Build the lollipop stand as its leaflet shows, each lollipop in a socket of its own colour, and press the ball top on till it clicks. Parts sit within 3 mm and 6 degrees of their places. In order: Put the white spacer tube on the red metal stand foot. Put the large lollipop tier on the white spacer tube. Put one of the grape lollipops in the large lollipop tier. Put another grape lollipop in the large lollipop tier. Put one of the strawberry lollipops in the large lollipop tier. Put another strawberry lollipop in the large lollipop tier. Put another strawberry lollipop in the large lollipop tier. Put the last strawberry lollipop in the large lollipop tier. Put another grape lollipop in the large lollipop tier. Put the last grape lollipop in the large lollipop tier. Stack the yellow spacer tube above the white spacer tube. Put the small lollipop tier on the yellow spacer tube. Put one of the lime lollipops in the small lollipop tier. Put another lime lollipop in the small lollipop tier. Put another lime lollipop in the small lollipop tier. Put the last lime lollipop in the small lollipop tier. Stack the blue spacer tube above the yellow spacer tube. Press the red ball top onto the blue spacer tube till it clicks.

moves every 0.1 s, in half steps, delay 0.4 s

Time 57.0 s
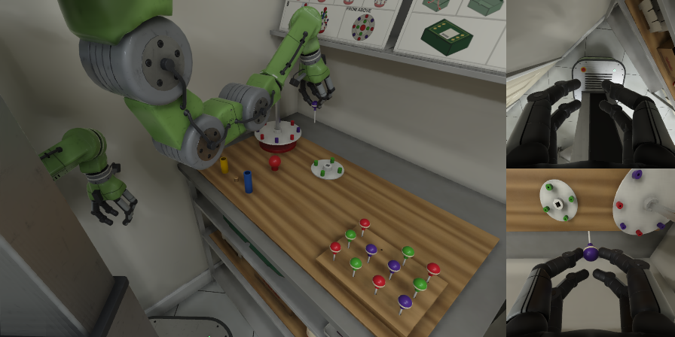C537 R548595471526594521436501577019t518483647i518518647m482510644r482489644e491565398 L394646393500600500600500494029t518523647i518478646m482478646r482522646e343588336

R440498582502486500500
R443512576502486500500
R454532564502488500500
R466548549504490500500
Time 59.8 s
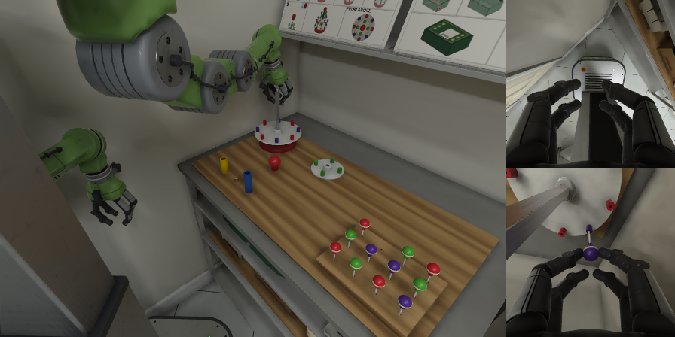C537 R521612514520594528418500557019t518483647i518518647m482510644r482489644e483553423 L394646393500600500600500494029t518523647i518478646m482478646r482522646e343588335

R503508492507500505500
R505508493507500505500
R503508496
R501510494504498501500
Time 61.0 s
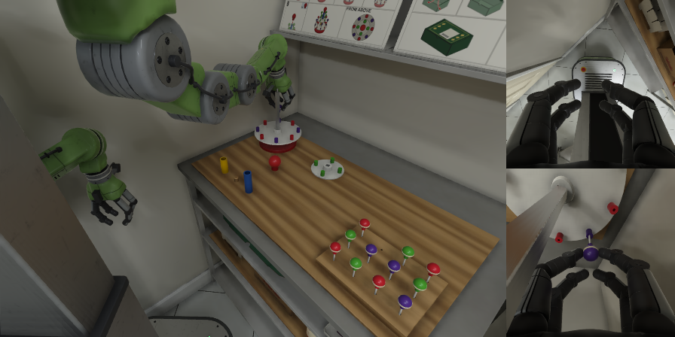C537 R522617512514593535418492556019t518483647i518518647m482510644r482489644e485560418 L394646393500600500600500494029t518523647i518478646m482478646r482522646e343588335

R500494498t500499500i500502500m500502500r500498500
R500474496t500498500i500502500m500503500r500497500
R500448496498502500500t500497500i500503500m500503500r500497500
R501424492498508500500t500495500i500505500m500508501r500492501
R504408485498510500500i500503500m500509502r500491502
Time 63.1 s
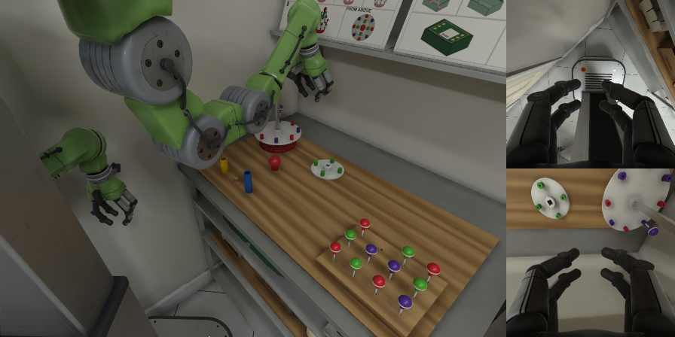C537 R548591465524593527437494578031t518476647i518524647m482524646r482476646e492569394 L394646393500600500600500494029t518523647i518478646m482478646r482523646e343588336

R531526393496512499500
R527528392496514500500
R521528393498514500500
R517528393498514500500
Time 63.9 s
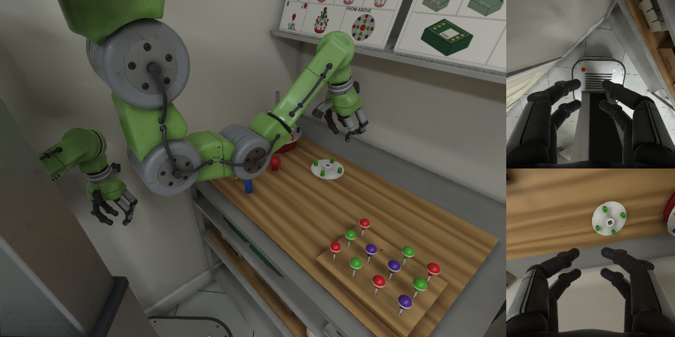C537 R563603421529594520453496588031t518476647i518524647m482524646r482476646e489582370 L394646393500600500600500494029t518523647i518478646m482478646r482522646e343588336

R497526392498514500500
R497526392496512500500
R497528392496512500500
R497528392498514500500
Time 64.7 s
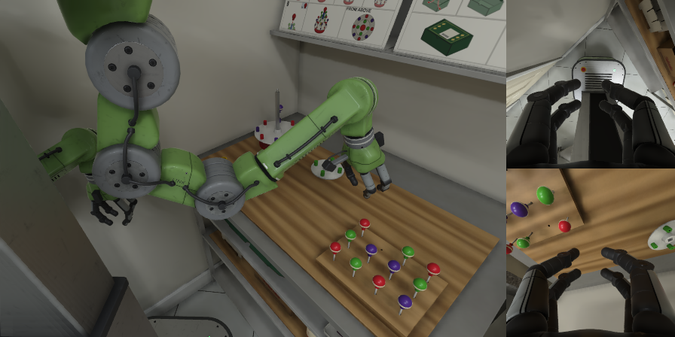C537 R563614377532594512469498595031t518476647i518524647m482524646r482476646e477589355 L394646393500600500600500494029t518523647i518478646m482478646r482522646e343588336

R498540436498510500500
R500538464
R498536484498502500500
R498532496
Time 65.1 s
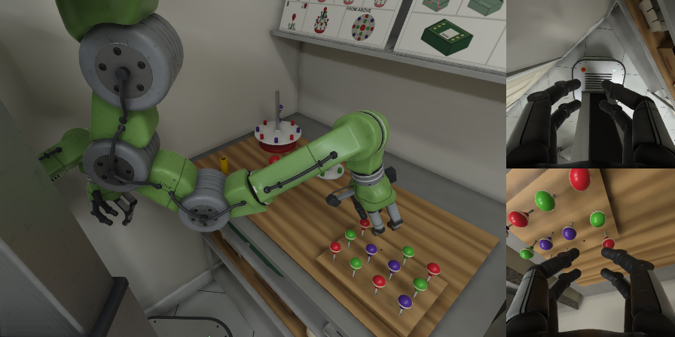C537 R563621355534594509478499598031t518476647i518524647m482524646r482476646e472592350 L394646393500600500600500494029t518523647i518478646m482478646r482522646e343588336

R498520500
hold
hold
hold
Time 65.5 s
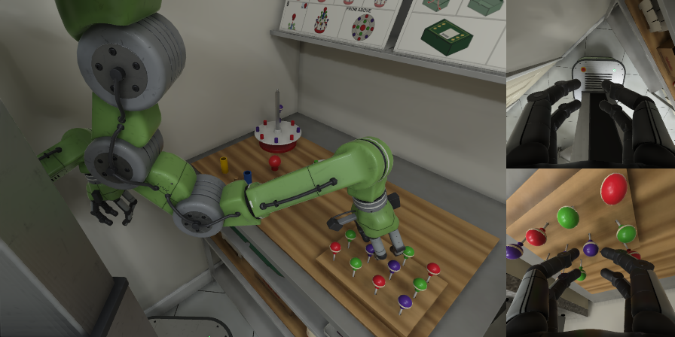C537 R563629348533594507482499598031t518476647i518524647m482524646r482476646e470595349 L394646393500600500600500494029t518523647i518478646m482478646r482522646e343588336

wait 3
R500500502
hold
R498498502
R498498500
hold
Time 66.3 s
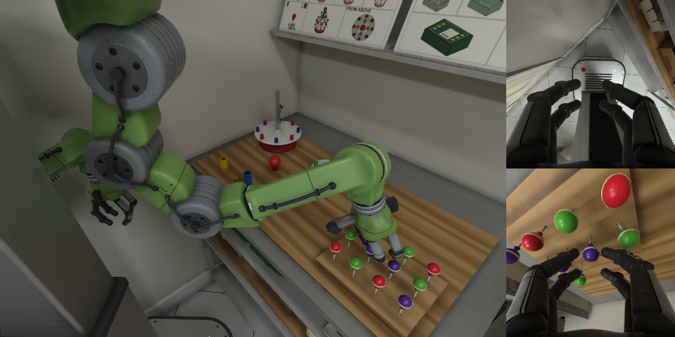C537 R563631348533594507482500598031t518476647i518524647m482524646r482476646e469596349 L394646393500600500600500494029t518523647i518478646m482478646r482522646e343588336

Rt500503500i500496500m500498500r500502500
Rt500506500i500494500m500492500r500508500
R500498500m500490500r500511500
Rt500506500i500494500m500495500r500505500
Rt500506500i500494500m500495500r500505500
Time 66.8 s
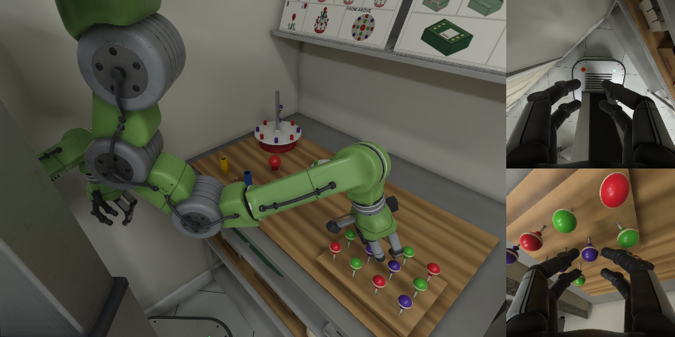C537 R563631348533594507482500598031t518477647i518524647m482524646r482476646e469596349 L394646393500600500600500494029t518523647i518478646m482478646r482523646e343588336

Rt500504499i500494498m500497499r500503499
Rt500504498i500491497m500495498r500505498
Ri500491496
R498496500i500492497
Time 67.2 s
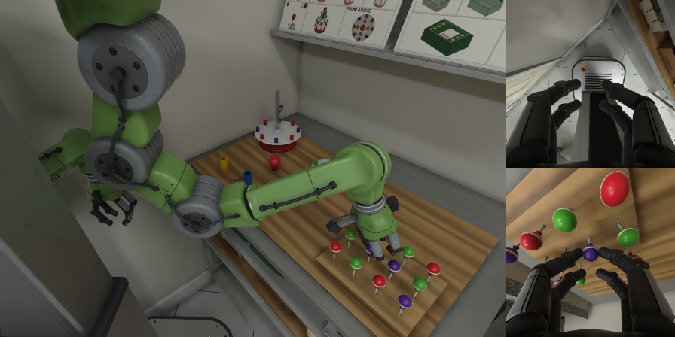C537 R563631348533594507482500598020t518482647i518519648m482516646r482485647e469596349 L394646393500600500600500494029t518523647i518478646m482478646r482522646e343588336

R498478500t500505498i500493497
R498458498
R498446498
R500442502
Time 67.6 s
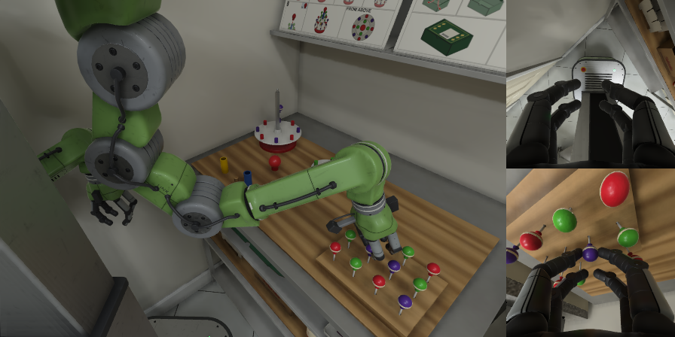C537 R563631348533594507482500598019t518482647i518517647m482511645r482489645e469596349 L394646393500600500600500494029t518523647i518478646m482478646r482522646e343588336

R499434512500494500500
R499430526500488500500
R500438548500486500500
R500452568500486500500
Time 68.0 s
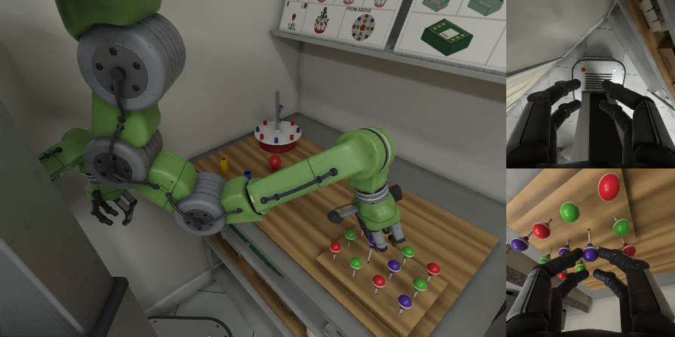C537 R563622348534594507482500598019t518483647i518517647m482511645r482489645e471594349 L394646393500600500600500494029t518523647i518478646m482478646r482522646e343588336

R499468589500486500500
R498482601500484500500
R493492606500482500500
R489496604502482500500
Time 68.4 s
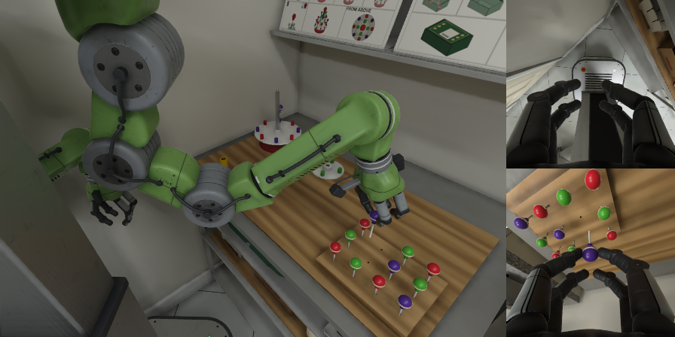C537 R563608356533594509474500597019t518483647i518517647m482511645r482489645e475589349 L394646393500600500600500494029t518523647i518478646m482478646r482522646e343588336

R479498605502484500500
R473498604502484500500
R466498601502482500500
R462498599502482500500
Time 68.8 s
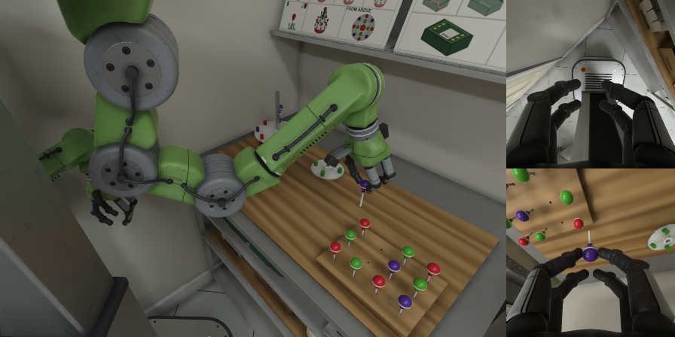C537 R562605380532594513461501592019t518483647i518517647m482511645r482489645e479587355 L394646393500600500600500494029t518523647i518478646m482478646r482522646e343588336

R456500596502482500500
R451500595502482502500
R449498595502484502500
R449498593502484500500e496494531
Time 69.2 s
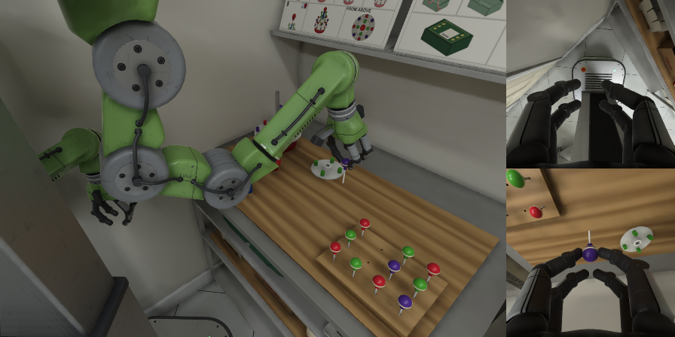C537 R556605400530594516452501587019t518483647i518517647m482511645r482489645e479587359 L394646393500600500600500494029t518523647i518478646m482478646r482522646e343588336

R447498591502482500500e494492531
R447498591502482500500e496494535
R447498591502484500500e499494538
R445498591500484500500
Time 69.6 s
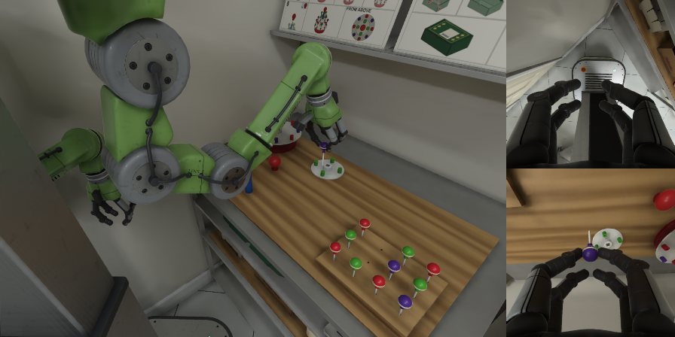C537 R546605421528594520441500581019t518483647i518517647m482511645r482489645e479586366 L394646393500600500600500494029t518523647i518478646m482478646r482522646e343588336

R445498590500482500500
R447500589502482502500
R447502591502482502500
R447506589502484500500
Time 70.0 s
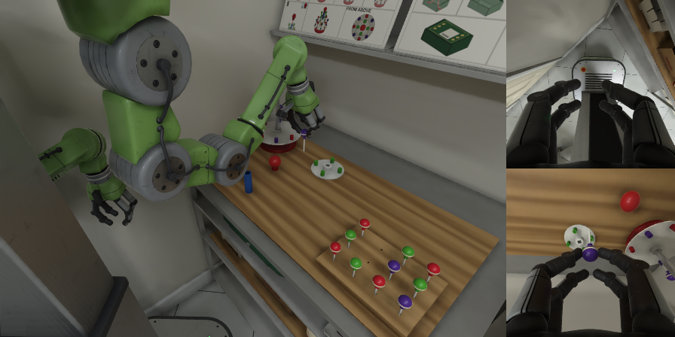C537 R535605441525594523432501573019t518483647i518517647m482511645r482489645e478585373 L394646393500600500600500494029t518523647i518478646m482478646r482522646e343588336

R451512579502484500500
R461516563502486500500
R475522539
R490526517504496500500
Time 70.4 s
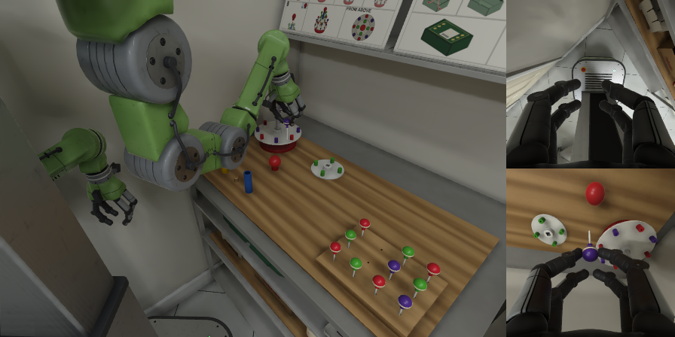C537 R523606461522594525423501564019t518483647i518517647m482511645r482489645e478582384 L394646393500600500600500494029t518523647i518478646m482478646r482523646e343588336

R498518502
R500504498
hold
hold
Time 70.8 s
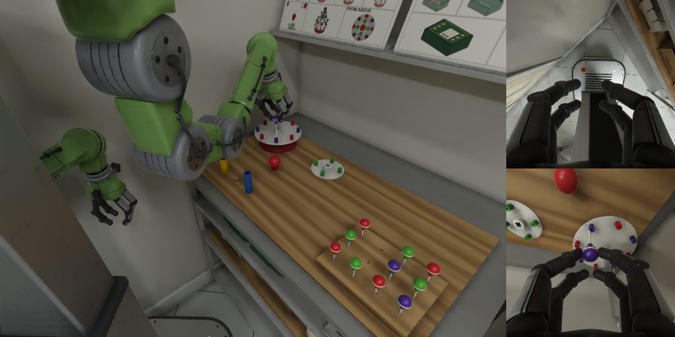C537 R516610474520594527418501558019t518483647i518517647m482511645r482489645e476582391 L394646393500600500600500494029t518523647i518478646m482478646r482522646e343588336

hold
hold
Ri500494499
R499498494
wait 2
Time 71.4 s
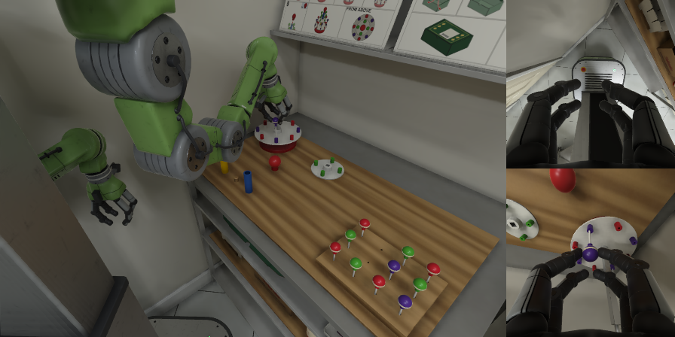C537 R516612474520594528418500557019t518483647i518517647m482511645r482489645e476583391 L394646393500600500600500494029t518523647i518478646m482478646r482522646e343588336

hold
R500500500
R500502504
R499502504
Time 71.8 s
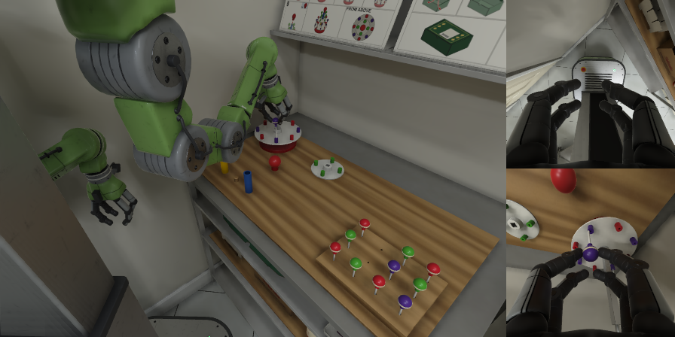C537 R516612474520594528418500557019t518483647i518518647m482511645r482489645e476583390 L394646393500600500600500494029t518523647i518478646m482478646r482522646e343588336

R498504502
R500506498500500502500
R500508498498500502500
R502508500498500502500
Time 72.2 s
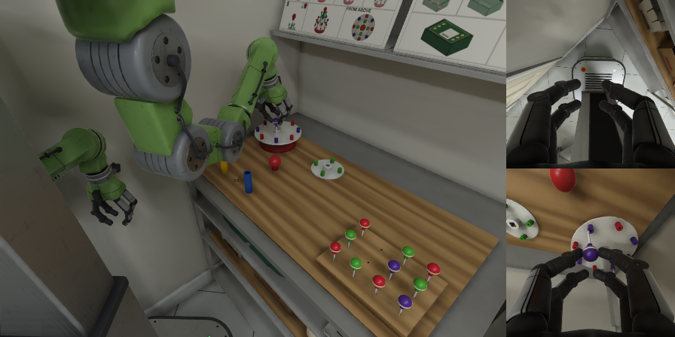C537 R516612474520594528418500557019t518483647i518518647m482511645r482489645e476583391 L394646393500600500600500494029t518523647i518478646m482478646r482523646e343588336

R502510500498500502500
R504510500498500502500
R504510500498500502500
R502508498498500502500
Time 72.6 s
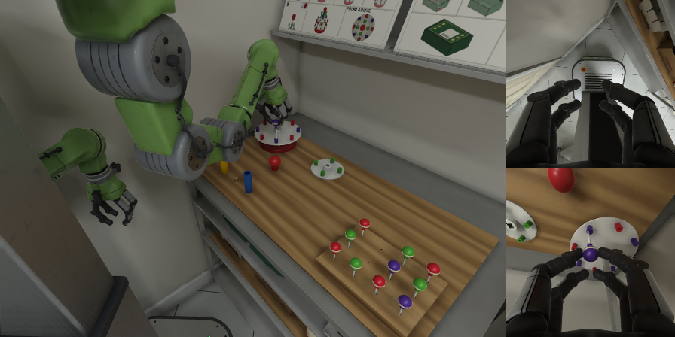C537 R516614475519594528418500557019t518483647i518518647m482511645r482489645e476583391 L394646393500600500600500494029t518523647i518478646m482478646r482522646e343588336

R500506498
R500502498
R500500498i500493497
hold
